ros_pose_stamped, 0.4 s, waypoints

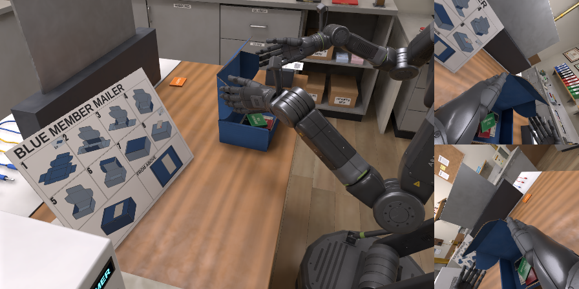R 488 -47 224, 16 98 -8, 92 -17 -34, 29, tips 55 104 74, 27 144 97, 3 152 104, -17 144 99, -40 123 85. L 471 158 223, 29 -95 -8, -89 -30 34, 29, tips 55 -104 74, 27 -144 97, 4 -152 104, -18 -144 98, -40 -123 85. Base. Camera 142 959 637, 40 -70 -59, -87 -49 0
right_pose: {position: {x: 0.4881, y: -0.0471, z: 0.2243}, orientation: {x: -0.633, y: -0.372, z: -0.431, w: 0.525}}
right_gripper: {position: 0.0288}
right_thumb: {thumb_x: 0.0551, thumb_y: 0.1040, thumb_z: 0.0739}
right_index: {index_x: 0.0268, index_y: 0.1437, index_z: 0.0970}
right_middle: {middle_x: 0.0032, middle_y: 0.1520, middle_z: 0.1042}
right_ring: {ring_x: -0.0174, ring_y: 0.1437, ring_z: 0.0985}
right_little: {little_x: -0.0398, little_y: 0.1231, little_z: 0.0850}
left_pose: {position: {x: 0.4714, y: 0.1576, z: 0.2230}, orientation: {x: 0.660, y: -0.328, z: 0.465, w: 0.492}}
left_gripper: {position: 0.0289}
left_thumb: {thumb_x: 0.0553, thumb_y: -0.1040, thumb_z: 0.0742}
left_index: {index_x: 0.0267, index_y: -0.1438, index_z: 0.0970}
left_middle: {middle_x: 0.0040, middle_y: -0.1520, middle_z: 0.1036}
left_ring: {ring_x: -0.0180, ring_y: -0.1441, ring_z: 0.0980}
left_little: {little_x: -0.0399, little_y: -0.1227, little_z: 0.0852}
base: {forward: 0.0000, left: 0.0000, turn_left: 0.000}

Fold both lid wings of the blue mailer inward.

right_pose: {position: {x: 0.5715, y: -0.0416, z: 0.2476}, orientation: {x: -0.729, y: -0.241, z: -0.396, w: 0.503}}
right_gripper: {position: 0.0294}
right_index: {index_x: 0.0268, index_y: 0.1438, index_z: 0.0971}
right_middle: {middle_x: 0.0038, middle_y: 0.1528, middle_z: 0.1028}
right_ring: {ring_x: -0.0174, ring_y: 0.1451, ring_z: 0.0971}
left_pose: {position: {x: 0.5552, y: 0.1665, z: 0.2468}, orientation: {x: 0.747, y: -0.190, z: 0.429, w: 0.471}}
left_gripper: {position: 0.0294}
left_thumb: {thumb_x: 0.0559, thumb_y: -0.1036, thumb_z: 0.0748}
left_index: {index_x: 0.0266, index_y: -0.1438, index_z: 0.0971}
left_middle: {middle_x: 0.0040, middle_y: -0.1531, middle_z: 0.1015}
left_ring: {ring_x: -0.0180, ring_y: -0.1443, ring_z: 0.0978}
left_little: {little_x: -0.0403, little_y: -0.1232, little_z: 0.0847}
base: {forward: 0.0001, left: 0.0001, turn_left: 0.000}
